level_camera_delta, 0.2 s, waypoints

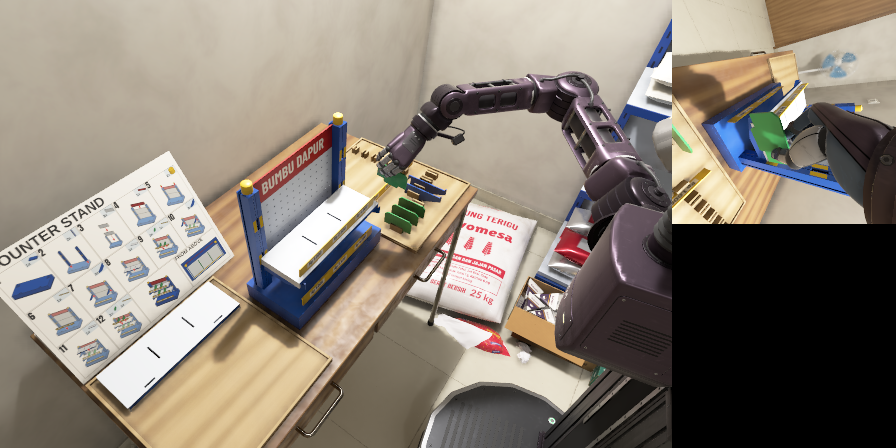R 123 655 808, -46 83 30, -48 5 -88, 0, tips 13 32 104, 18 44 106, 3 43 105, -10 40 103, -23 40 92. Base. Camera 873, 0 72 70, 100 0 0

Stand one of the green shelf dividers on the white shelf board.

R460480480507500502500t501511496i499493497m500498499r500498500l500500500 B500500500
